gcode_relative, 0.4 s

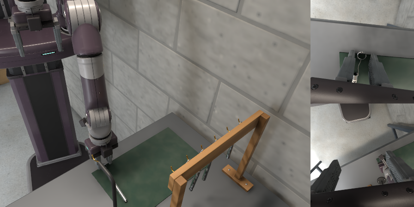R 282 52 378, 0 0 -100, 0 100 0, 94. L 478 166 23, 0 0 -100, -23 97 0, 30. Base. Camera 1062 65 810, -68 33 -66, 38 92 6

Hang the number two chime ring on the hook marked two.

T2 G91 G1 X0.1 Y-0.1 Z-11.1 A0.0 B0.0 C-0.7 S30.3
